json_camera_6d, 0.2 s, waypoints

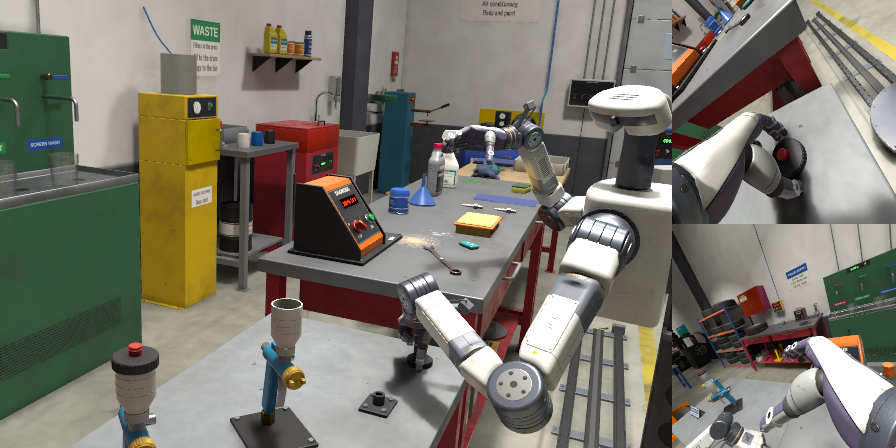R 339 -188 1633, -48 58 -66, -87 -43 25, 96, tips 15 -12 123, 21 106 124, 4 106 125, -13 107 122, -28 104 102. L 194 311 1477, -5 97 23, -16 22 -96, 73, tips 15 -3 125, 24 -91 126, 6 -91 125, -10 -40 65, -22 -39 60. Base. Camera 654, 5 -97 -24
{"right": {"position": [0.339, -0.188, 1.633], "rotation": [0.137, -0.696, -0.705, -0.867, -0.429, 0.255], "gripper": 0.096, "thumb": [0.015, -0.012, 0.123], "index": [0.021, 0.106, 0.124], "middle": [0.004, 0.106, 0.125], "ring": [-0.013, 0.107, 0.122], "little": [-0.028, 0.104, 0.102]}, "left": {"position": [0.194, 0.311, 1.477], "rotation": [0.986, 0.088, -0.142, -0.159, 0.222, -0.962], "gripper": 0.073, "thumb": [0.015, -0.003, 0.125], "index": [0.024, -0.091, 0.126], "middle": [0.006, -0.091, 0.125], "ring": [-0.010, -0.040, 0.065], "little": [-0.022, -0.039, 0.060]}, "base": [0.000, 0.000, 0.000]}

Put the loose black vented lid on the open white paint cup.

{"right": {"position": [0.339, -0.188, 1.633], "rotation": [0.137, -0.696, -0.705, -0.867, -0.429, 0.255], "gripper": 0.096, "thumb": [0.015, -0.012, 0.123], "index": [0.021, 0.106, 0.124], "middle": [0.004, 0.106, 0.125], "ring": [-0.013, 0.107, 0.122], "little": [-0.028, 0.104, 0.102]}, "left": {"position": [0.194, 0.311, 1.477], "rotation": [0.985, 0.091, -0.147, -0.164, 0.223, -0.961], "gripper": 0.062, "thumb": [0.015, -0.011, 0.125], "index": [0.024, -0.083, 0.126], "middle": [0.006, -0.082, 0.125], "ring": [-0.010, -0.040, 0.066], "little": [-0.021, -0.039, 0.059]}, "base": [0.000, -0.001, 0.000]}
